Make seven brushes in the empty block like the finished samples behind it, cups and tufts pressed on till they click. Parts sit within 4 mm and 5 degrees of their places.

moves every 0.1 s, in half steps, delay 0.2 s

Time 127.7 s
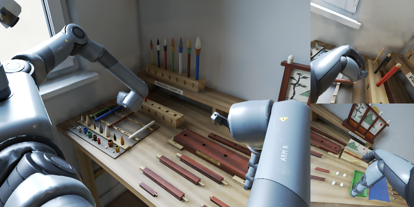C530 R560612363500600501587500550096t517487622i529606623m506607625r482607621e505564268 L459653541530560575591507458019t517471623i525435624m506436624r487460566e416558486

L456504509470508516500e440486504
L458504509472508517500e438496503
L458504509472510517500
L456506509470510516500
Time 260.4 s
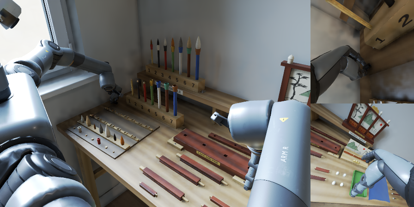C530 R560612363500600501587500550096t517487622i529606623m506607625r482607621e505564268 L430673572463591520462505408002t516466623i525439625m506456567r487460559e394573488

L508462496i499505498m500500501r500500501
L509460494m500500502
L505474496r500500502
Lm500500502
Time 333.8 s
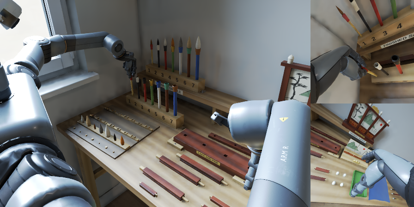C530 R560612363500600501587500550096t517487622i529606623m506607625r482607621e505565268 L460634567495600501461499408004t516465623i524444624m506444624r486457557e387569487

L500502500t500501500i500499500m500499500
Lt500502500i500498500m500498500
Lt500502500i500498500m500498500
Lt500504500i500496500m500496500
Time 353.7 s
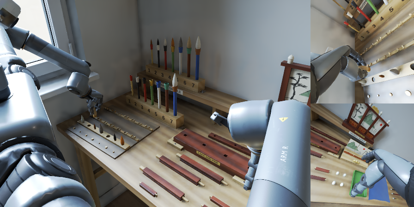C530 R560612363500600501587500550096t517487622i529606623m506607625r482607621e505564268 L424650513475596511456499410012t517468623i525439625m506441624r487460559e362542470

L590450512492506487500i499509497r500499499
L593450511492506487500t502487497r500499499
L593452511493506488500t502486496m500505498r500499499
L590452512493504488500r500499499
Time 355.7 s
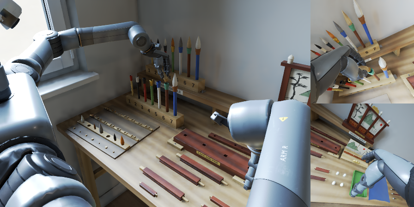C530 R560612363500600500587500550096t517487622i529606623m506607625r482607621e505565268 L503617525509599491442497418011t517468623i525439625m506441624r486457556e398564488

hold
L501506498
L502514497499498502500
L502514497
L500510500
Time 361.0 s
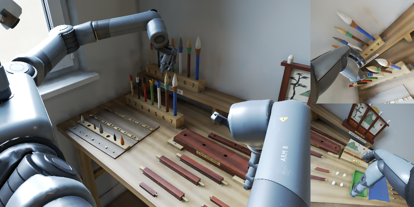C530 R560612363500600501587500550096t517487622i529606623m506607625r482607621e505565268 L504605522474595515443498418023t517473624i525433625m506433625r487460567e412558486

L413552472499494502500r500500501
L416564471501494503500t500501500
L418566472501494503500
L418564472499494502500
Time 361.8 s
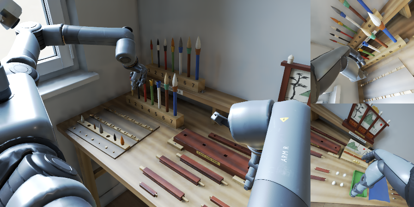C530 R560612363500600501587500550096t517487622i529606623m506607625r482607621e505565268 L468625510472595515450499413020t517471624i525435625m506435625r487460567e381554483

L418562472500494500500
L418562472499494502500
L418562472501494503500
L418562472502494501500
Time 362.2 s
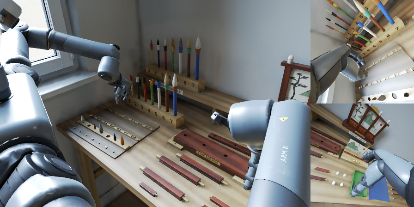C530 R560612363500600501587500550096t517487622i529606623m506607625r482607621e505565268 L450639503471594515454499411020t517471624i525435625m506435625r487460567e371551479

L422560473500494500500
L438548478499494502500
L455532485
L477516492
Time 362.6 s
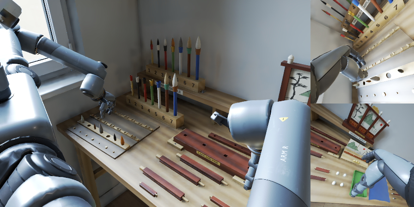C530 R560612363500600501587500550096t517487622i529606623m506607625r482607621e505565268 L432652497470594514457500409020t517471624i525435625m506435625r487460567e367549475

hold
hold
L502500501
hold
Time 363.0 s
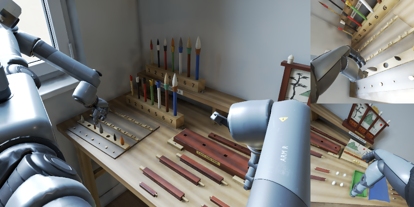C530 R560612363500600501587500550096t517487622i529606623m506607625r482607621e505565268 L428655496469594514458499409020t517471624i525435625m506435625r487460567e366549475

hold
hold
L501518503
L502536504
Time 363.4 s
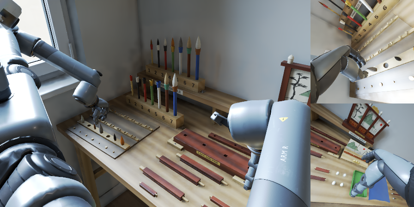C530 R560612363500600500587500550096t517487622i529606623m506607625r482607621e505565268 L428655496469594513458499409020t517471624i525435625m506435625r487460567e366549475

L501542503
L501540503
L500536500
L500530500t500497500i500503500m500503500
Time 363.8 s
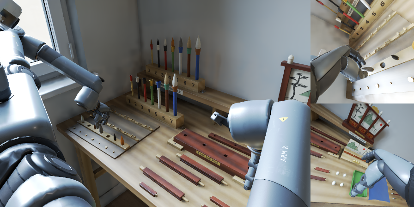C530 R560612363500600500587500550096t517487622i529606623m506607625r482607621e505565268 L428663497469594513458499409020t517471624i525435625m506435625r487460567e370554479

L498518499t500494500i499505500m500506500
L500508500i499505500
Lt500495500i499506500m500506500
Lt501500500i500501500m500506500
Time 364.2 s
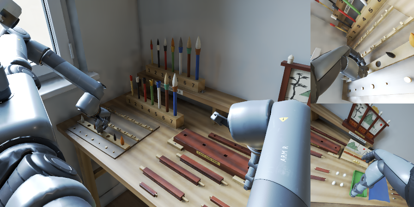C530 R560612363500600500587500550096t517487622i529606623m506607625r482607621e505564268 L428667496469594514458499409012t516468624i525438625m506440625r487460567e371557480

Lt501495499i500503499m500502499r500500499
Lt501488497i500505498m500503498r500500497
Lt501485495i500506498m500503497
Lt501487496r500500497
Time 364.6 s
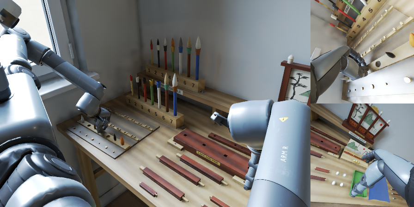C530 R560612363500600501587500550096t517487622i529606623m506607625r482607621e505565268 L428667496469594514458499409011t517468624i525440625m506442625r487460566e371557480

L500496500t502487496i499508498m500506498r500500497
L502474501r500500497
L507448504501500498500r500500497
L530432517497502493500
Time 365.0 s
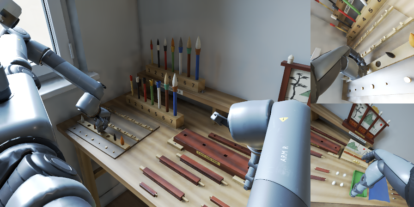C530 R560612363500600500587500550096t517487622i529606623m506607625r482607621e505565268 L428665497469594514458499409009t516466624i525439625m506441625r487460562e371555480

L557428530493504488500m500506497r500500497
L575430542493506486500t502487496i499509497
L582436547492508483500t502488496i499508497r500499498
L581438548492506483500r500499498
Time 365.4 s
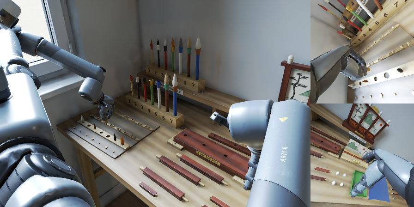C530 R560612363500600501587500550096t517487622i529606623m506607625r482607621e505565268 L439651502476596511456499410009t516466624i525439625m506442625r487460559e368550476

L579438547492506483500t502487496i499508497
L580438545492508483500m500505498r500499499
L580440545492506483500r500498499
L582440547490506482500e528508516
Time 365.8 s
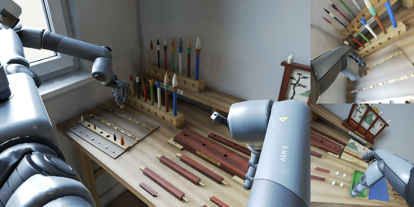C530 R560612363500600501587500550096t517487622i529606623m506607625r482607621e505565268 L457638512488599505451499413009t516466624i525440625m506442625r487459557e371551478

L581440548492506483500
L581438548492506483500
L577442546492506483500
L579444547493506481500t502485495i499509497m500506497
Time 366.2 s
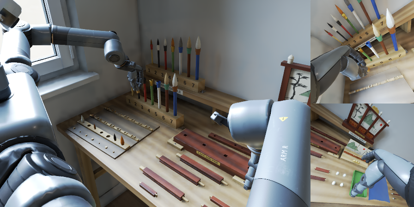C530 R560612363500600501587500550096t517487622i529606623m506607625r482607621e505564268 L476625522500600498448499415009t516466624i525440625m506442625r486457556e378553482

L577452546494506484500t502483495i499510497m500507497
L559484538495504489500
L539514528497502493500
L517520514
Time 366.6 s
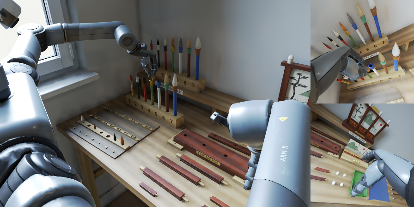C530 R560612363500600501587500550096t517487622i529606623m506607625r482607621e505564268 L492617532510599492444499417009t516466624i525440625m506442625r486457556e389558486

L502508504t502488496i499508497m500505497
hold
L498500499
Lm500505498
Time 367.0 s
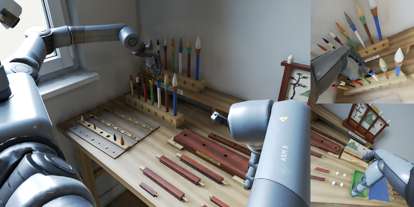C530 R560612363500600500587500550096t517487622i529606623m506607625r482607621e505564268 L494619534512599492444500417009t516466624i525440625m506442624r486457556e392560487

hold
hold
hold
hold
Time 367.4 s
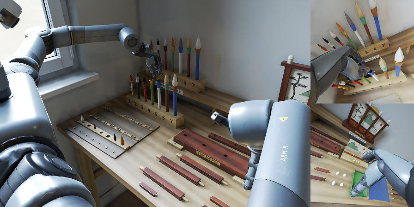C530 R560612363500600500587500550096t517487622i529606623m506607625r482607621e505564268 L494619534512599492444500417009t516466624i525440625m506442624r486457556e392560487

L502506497502498501500
L504514493502498504500
L503514495
L501508498
L495506504
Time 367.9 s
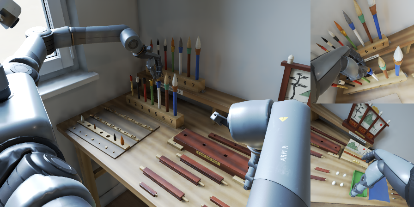C530 R560612363500600500587500550096t517487622i529606623m506607625r482607621e505564268 L495622533510599493444500417009t516466624i525440625m506442624r486457556e392561487

L491502506501500503500
L497500501508500513500
L507500493517500525500
L514502490522500531500
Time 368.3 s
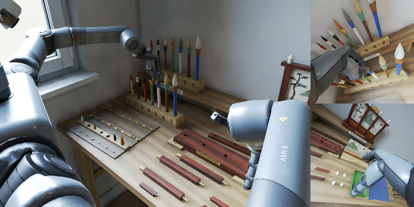C530 R560612363500600500587500550096t517487622i529606623m506607625r482607621e505564268 L493622534506600495444500417009t516466624i525440625m506442625r486457556e393560487

L515502491523500534500t503487497e552494501
L517502489521502533500t503485496i499509497m500506497e556492499
L514502490519502529500t503484495i499510497m500507497
L507502493514500519500t503483494
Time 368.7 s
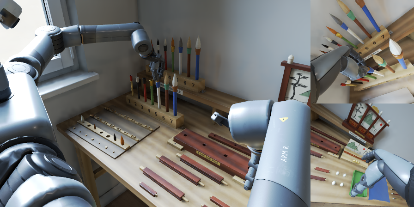C530 R560612363500600500587500550096t517487622i529606623m506607625r482607621e505565268 L496622532482598512444500417009t516466624i525440625m506442624r486457556e404559487

Li499511496
hold
hold
hold
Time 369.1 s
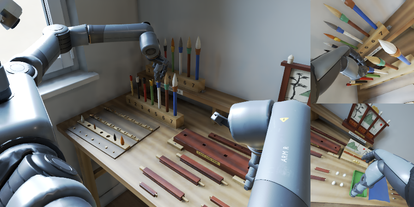C530 R560612363500600501587500550096t517487622i529606623m506607625r482607621e505565268 L497622531474595518444500417009t516466624i525440625m506442624r486457556e408559487

hold
L502506501t503479492i499513495m500509496r500500501
L500510500t505465483i498521491m500516491r500501502
L500512500t508454472i498527487m500522487r500501501
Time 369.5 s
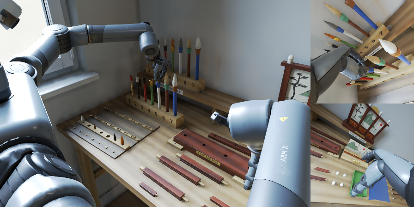C530 R560612363500600501587500550096t517487622i529606623m506607625r482607621e505565268 L497623532475595518444500417008t516466624i525440625m506442624r486457556e408559487

L500512500m500522487
L498518499t508459476i498525488m500520489r500500499
L497522501t510456472i498528486m500522487
L498528503t510456473
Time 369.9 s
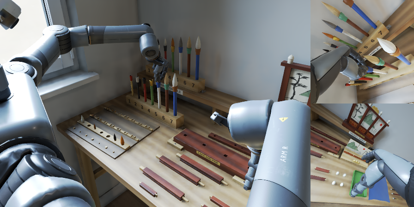C530 R560612363500600501587500550096t517487622i529606623m506607625r482607621e505564268 L497624531475595518444501417006t515464623i525440625m506442624r487458557e408560487

L497534505
L495538504t509455472i498527488
L495542504
L495544504
